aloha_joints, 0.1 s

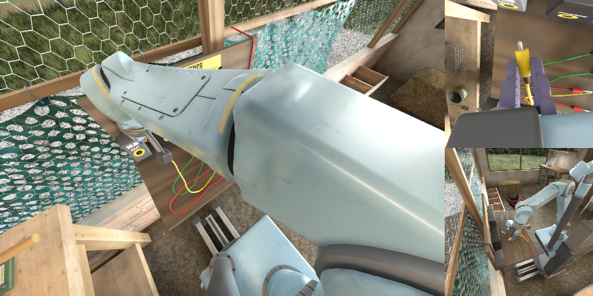R joints -83 19 22 88 -20 58 -22, -46 554 191, -15 39 -91, 93 36 0, 12. Torso joints 432. Camera -18 240 506, 33 43 -84, 80 -60 0
[-1.450, 0.334, 0.381, 1.534, -0.347, 1.017, -0.389, 0.17, 0.432]

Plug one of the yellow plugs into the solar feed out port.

[-1.590, 0.394, 0.296, 1.574, -0.432, 0.891, -0.061, 0.00, 0.432]
